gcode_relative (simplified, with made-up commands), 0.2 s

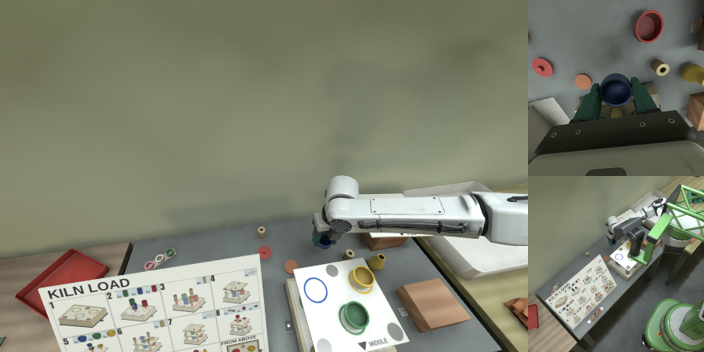R 783 -127 888, 1 0 -100, -23 -97 0, 51. Base. Camera 522 169 1475, 71 -23 -67, -31 -95 0

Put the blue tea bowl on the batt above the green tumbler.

G91 G1 X-20.6 Y18.0 Z38.5 A0.0 B0.2 C-4.4 S45.8
